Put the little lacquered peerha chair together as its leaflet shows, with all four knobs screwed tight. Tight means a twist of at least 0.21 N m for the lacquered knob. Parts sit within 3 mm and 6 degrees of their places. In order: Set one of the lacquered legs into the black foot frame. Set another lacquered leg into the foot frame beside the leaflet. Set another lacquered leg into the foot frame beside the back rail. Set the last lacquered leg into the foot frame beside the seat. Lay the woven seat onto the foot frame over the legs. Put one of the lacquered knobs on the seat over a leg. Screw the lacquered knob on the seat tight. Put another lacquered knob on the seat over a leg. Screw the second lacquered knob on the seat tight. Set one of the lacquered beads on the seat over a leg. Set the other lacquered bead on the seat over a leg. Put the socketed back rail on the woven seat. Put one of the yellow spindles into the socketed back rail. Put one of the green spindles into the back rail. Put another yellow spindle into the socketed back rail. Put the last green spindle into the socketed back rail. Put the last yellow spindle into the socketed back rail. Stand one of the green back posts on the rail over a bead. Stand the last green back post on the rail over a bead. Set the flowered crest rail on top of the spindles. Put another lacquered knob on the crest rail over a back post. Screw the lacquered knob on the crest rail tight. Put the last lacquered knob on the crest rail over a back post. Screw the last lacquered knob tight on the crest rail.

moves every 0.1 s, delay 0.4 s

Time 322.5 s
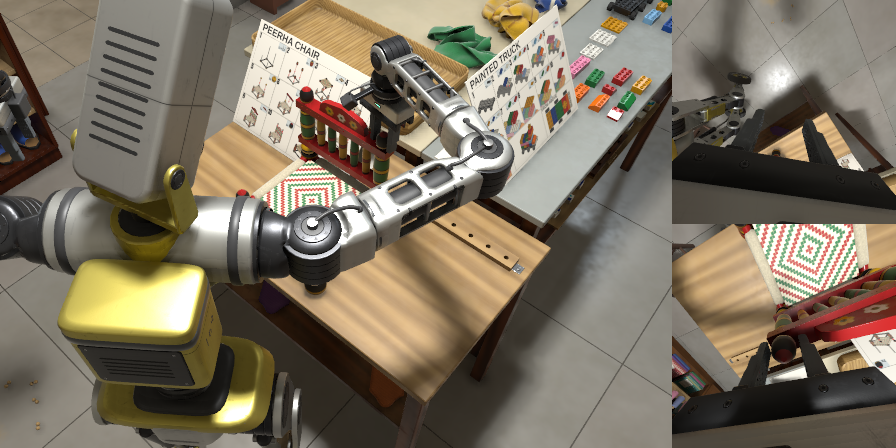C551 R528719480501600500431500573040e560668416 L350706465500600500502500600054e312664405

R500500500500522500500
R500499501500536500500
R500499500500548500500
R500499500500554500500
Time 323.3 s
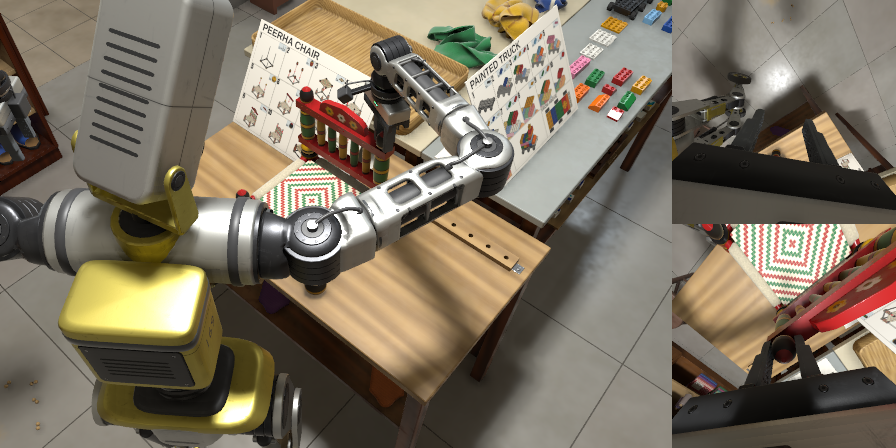C551 R528719480500600500480500598030e560667415 L350706465500600500502500600054e312664405

R500499500500556500500e500497499
R500499500500555500500
R500499500500555500500
R500499500500555500500
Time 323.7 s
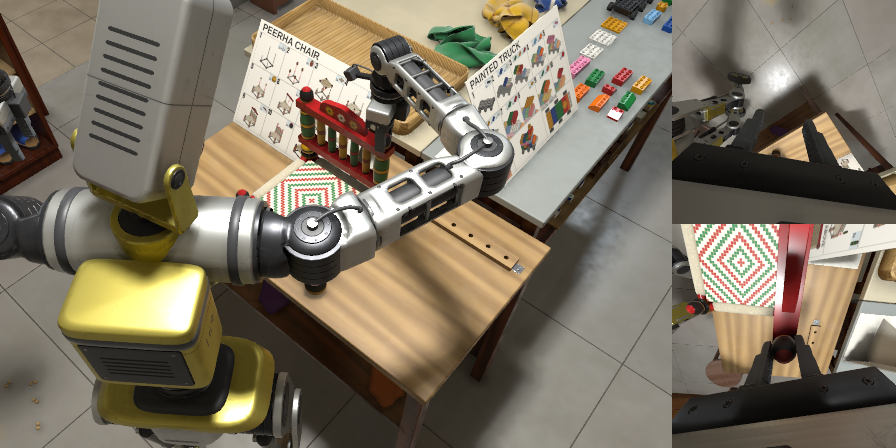C551 R528719480500600500558500582030e560667415 L350706465500600500502500600054e312664405

R500499500500556500500
R500499500500556500500e500498500
R500499500500555500500
R500500500500555499500
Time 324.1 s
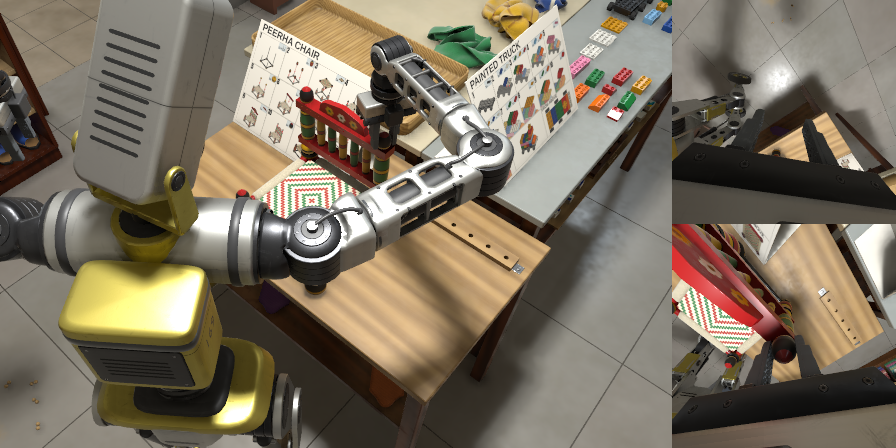C551 R528719480500600500599500515030e560666415 L350706465500600500502500600054e312664405

R500500500500556499500
R500500500500556500500e500496499
R499500500500555500500
R499500500500555500500
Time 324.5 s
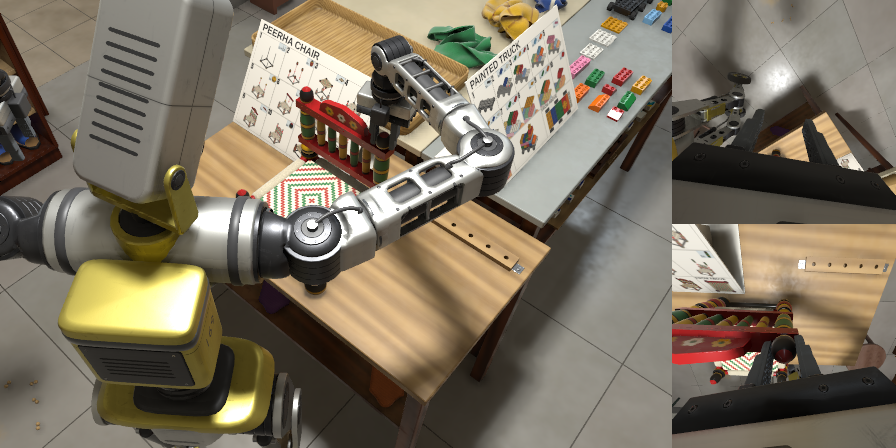C551 R528719480500600500579500439030e560666415 L350706465500600500502500600054e312664405

R499500500500554500500
R499500500500547500500
R499500500500537500500
R499500500500522500500
